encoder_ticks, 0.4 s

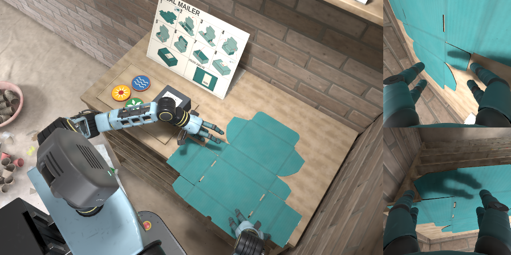R joints -14 39 -1 131 40 -82 -76, 404 -246 827, 38 21 -90, -24 96 12, 112, tips 19 -66 132, 19 66 131, -19 66 131, -19 -66 131. L joints 13 33 -27 111 50 -58 -35, 516 97 856, 49 -56 -66, -17 68 -71, 80, tips 19 48 131, 19 -48 131, -19 -48 131, -19 48 131. Torso joints 682. Base. Camera 117 -311 1989, 28 38 -88, 79 -61 -1
1883,2489,2038,3540,2508,1119,1181,112,19,-66,132,19,66,131,-19,66,131,-19,-66,131,2198,2429,1746,3311,2613,1388,1649,80,19,48,131,19,-48,131,-19,-48,131,-19,48,131,682,0,0,2048

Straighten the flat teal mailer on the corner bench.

1882,2470,2018,3534,2479,1126,1180,112,19,-66,132,19,66,131,-19,66,131,-19,-66,131,2181,2418,1732,3320,2581,1399,1663,80,19,48,131,19,-48,131,-19,-48,131,-19,48,131,683,0,0,2048
